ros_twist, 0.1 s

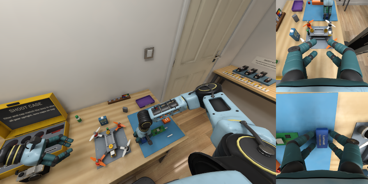R 345 -172 833, 0 0 -100, 3 100 0, 38, tips 19 -27 131, 19 27 131, -19 27 131, -19 -26 131. L 393 192 991, -1 -79 -62, -100 2 0, 26, tips 19 21 131, 19 -21 131, -19 -21 131, -19 21 131. Base. Camera 129 -35 1461, 67 -32 -67, -42 -91 0

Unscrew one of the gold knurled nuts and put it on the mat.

right_twist: {linear: {x: 0.021, y: 0.105, z: 0.112}, angular: {x: -0.02, y: -0.04, z: -0.44}}
right_gripper: {position: 0.044}
right_thumb: {thumb_x: 0.000, thumb_y: 0.000, thumb_z: 0.000}
right_index: {index_x: 0.000, index_y: 0.000, index_z: 0.000}
right_middle: {middle_x: 0.000, middle_y: 0.000, middle_z: 0.000}
right_ring: {ring_x: 0.000, ring_y: 0.000, ring_z: 0.000}
left_twist: {linear: {x: 0.000, y: 0.000, z: 0.000}, angular: {x: 0.00, y: 0.00, z: 0.00}}
left_gripper: {position: 0.025}
left_thumb: {thumb_x: 0.000, thumb_y: 0.000, thumb_z: 0.000}
left_index: {index_x: 0.000, index_y: 0.000, index_z: 0.000}
left_middle: {middle_x: 0.000, middle_y: 0.000, middle_z: 0.000}
left_ring: {ring_x: 0.000, ring_y: 0.000, ring_z: 0.000}
cmd_vel: {linear: {x: 0.000, y: 0.000}, angular: {z: 0.00}}
